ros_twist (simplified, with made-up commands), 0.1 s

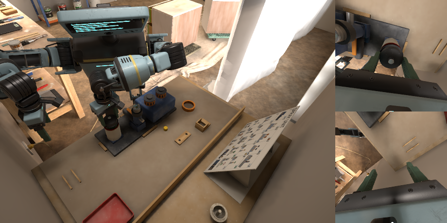R 522 -254 233, 1 0 -100, 98 19 0, 83. L 455 -34 171, 1 0 -100, 58 -81 0, 59. Base. Camera 1036 79 835, -65 17 -74, 20 98 5

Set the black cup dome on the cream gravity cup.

right_twist: {linear: {x: 0.000, y: 0.000, z: 0.000}, angular: {x: 0.00, y: 0.00, z: 0.00}}
right_gripper: {position: 0.083}
left_twist: {linear: {x: 0.000, y: 0.001, z: -0.035}, angular: {x: 0.00, y: 0.00, z: 0.00}}
left_gripper: {position: 0.057}
cmd_vel: {linear: {x: 0.000, y: 0.000}, angular: {z: 0.00}}
